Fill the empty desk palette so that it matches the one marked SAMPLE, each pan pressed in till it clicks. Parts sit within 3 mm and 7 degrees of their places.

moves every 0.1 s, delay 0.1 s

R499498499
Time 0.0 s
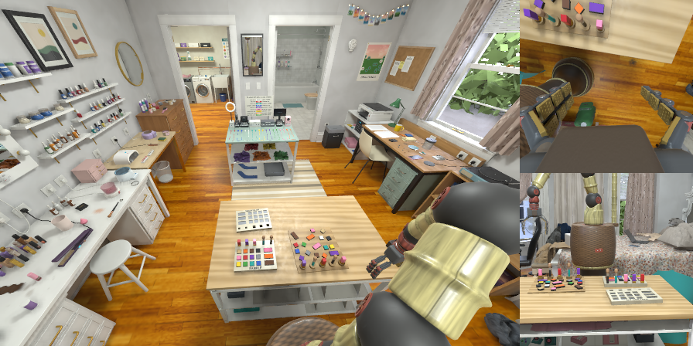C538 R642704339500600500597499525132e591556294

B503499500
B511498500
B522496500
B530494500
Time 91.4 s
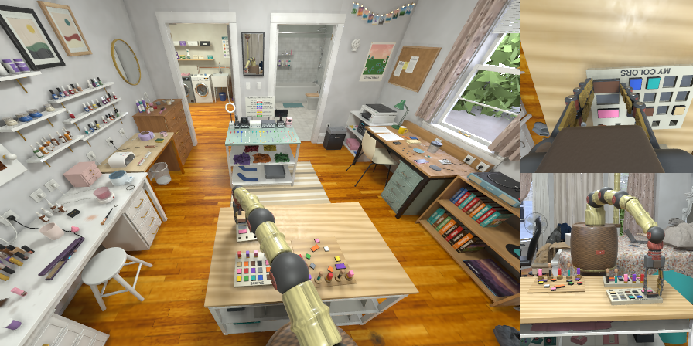C538 R471760447500600500599500513055e508647357

R502498498
hold
hold
hold
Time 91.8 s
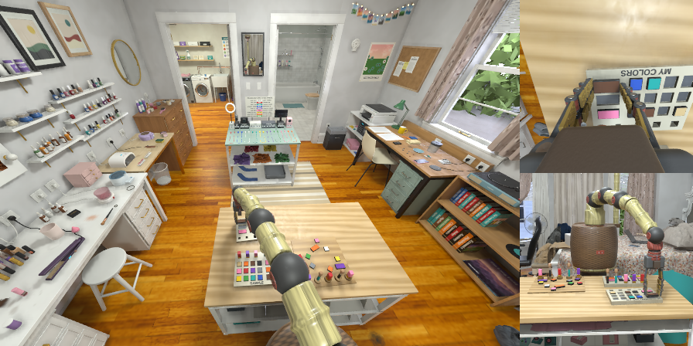C538 R471760447500600500599500513055e507648358

R502497497
hold
hold
hold
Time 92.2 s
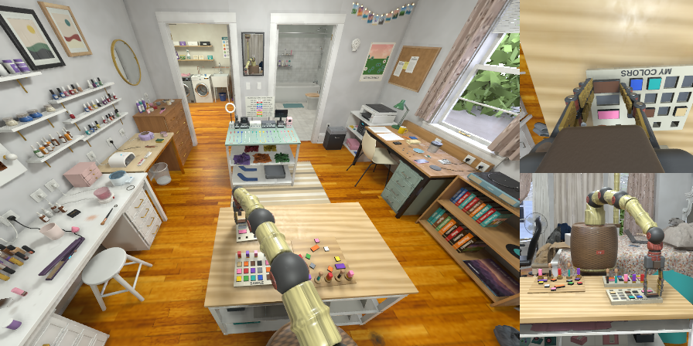C538 R471760447500600500599500513055e507647357

R503498497
R504499497
R504500497
R503501497
R502502497
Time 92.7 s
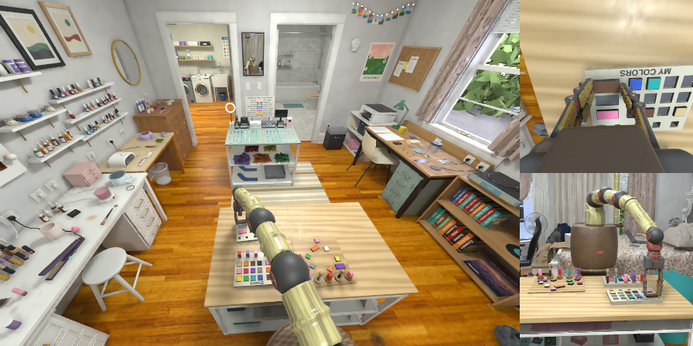C538 R471761447500600500599500513055e507647357

R501504497
R502504497
R502505497
R502503498
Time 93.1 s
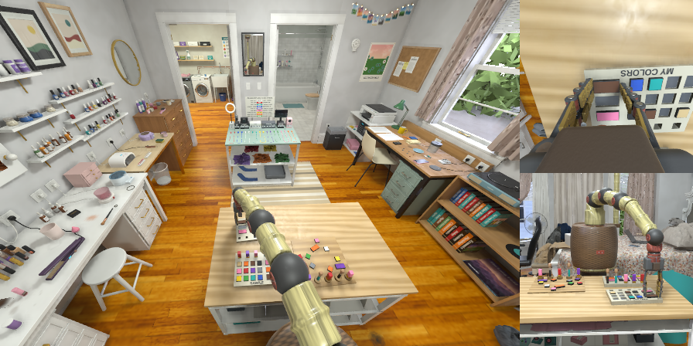C538 R471762447500600500599500513055e507649358

hold
hold
R502502498500500499510
R502502497500500499507
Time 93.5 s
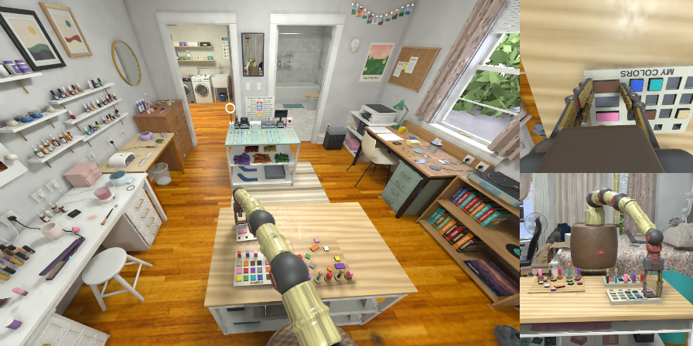C538 R471763448500600500599500513055e507650358

R502503497500500500500
hold
hold
hold
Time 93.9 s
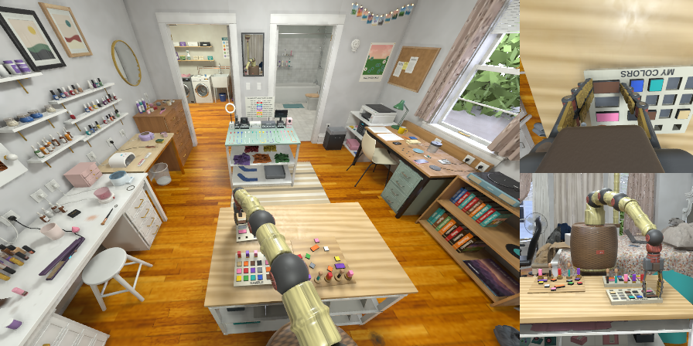C538 R471763448500600500599500513061e507650358

R502500497
R501495498
R503489498
R516489500
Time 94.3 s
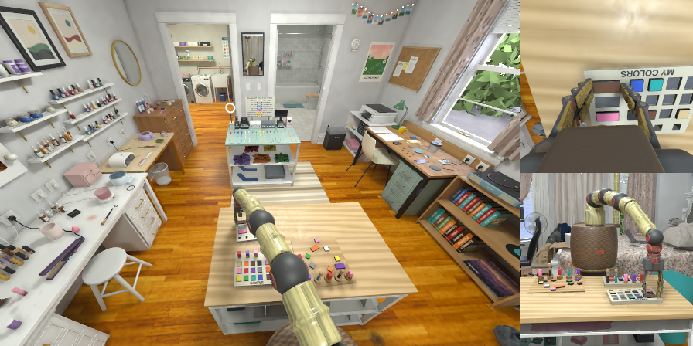C538 R471763448500600500599500513061e507650358

R529494502
R526507501
R512516499
R503516497
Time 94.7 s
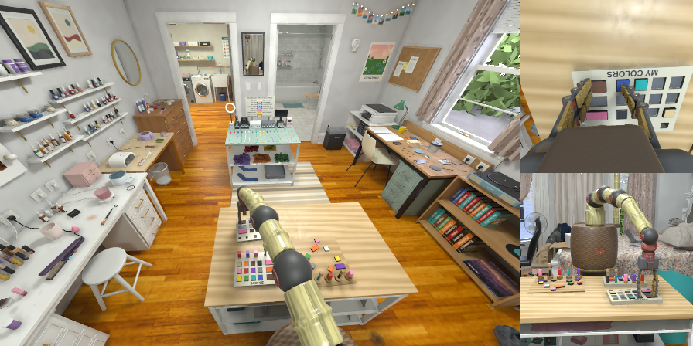C538 R479761448500600500599500513062e512645359

hold
hold
hold
R503500496500500499471
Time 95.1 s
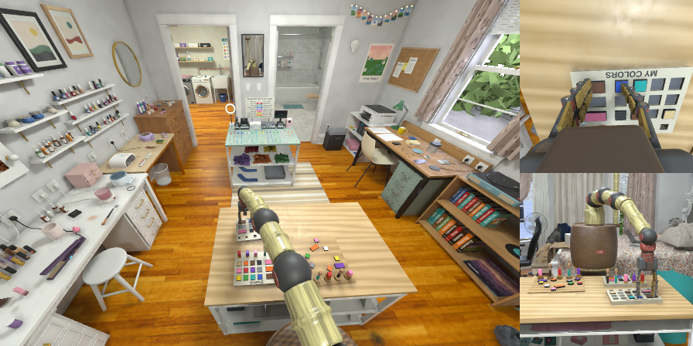C537 R478762451499600500599501513063e511650362

R506486494
R517479485500502499500
R528474475500505500500
R539480465500506500500
